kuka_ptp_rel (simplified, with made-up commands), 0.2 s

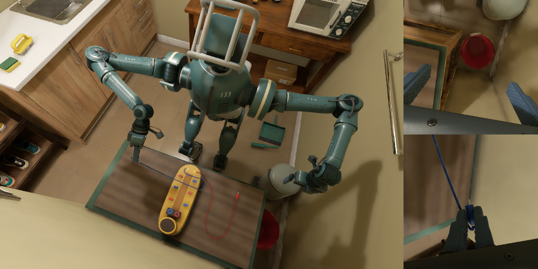R joints 129 58 -124 134 -123 64 -26, 472 -214 246, 72 2 -70, 65 35 68, 11. L joints 33 107 -35 111 -77 85 -169, 317 494 195, 0 0 -100, -1 100 0, 110. Torso joints 376. Base. Camera 636 130 1040, -42 -13 -90, -36 93 3

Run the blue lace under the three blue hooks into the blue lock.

R: PTP_REL {A1 1.82, A2 8.93, A3 -0.42, A4 -2.08, A5 2.74, A6 2.15, A7 -7.53}
R: GRIP(0.0)
L: PTP_REL {A1 0.05, A2 0.08, A3 0.02, A4 0.00, A5 0.08, A6 0.04, A7 -0.04}
